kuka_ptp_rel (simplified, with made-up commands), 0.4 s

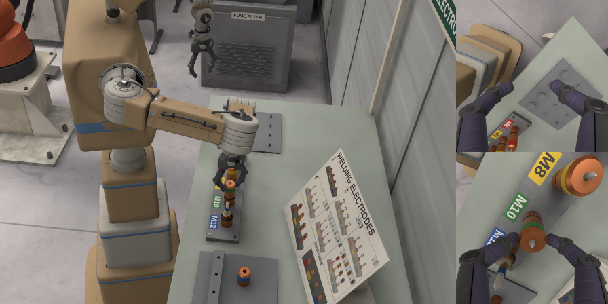R joints 83 27 -108 108 -71 -13 152, 326 -205 103, 0 0 -100, 95 31 0, 34, tips 0 -25 146, 0 25 146. L joints 112 47 -119 128 -71 4 15, 309 299 221, 0 0 -100, 89 45 0, 49, tips 0 33 146, 0 -33 147. Torso joints 657. Base. Camera 69 -1307 1245, 16 73 -66, 98 -18 4

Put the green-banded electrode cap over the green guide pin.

R: PTP_REL {A1 2.93, A2 -1.43, A3 -5.01, A4 0.09, A5 4.20, A6 1.36, A7 -46.34}
R: GRIP(41.8)
R: SET_thumb({thumb_x 0.0, thumb_y -5.8, thumb_z 0.5})
R: SET_index({index_x 0.0, index_y 5.7, index_z 0.6})
L: PTP_REL {A1 -0.24, A2 -0.06, A3 -0.09, A4 -0.12, A5 0.13, A6 -0.23, A7 -0.07}
L: GRIP(49.6)
SET_torso({t1 1.4})
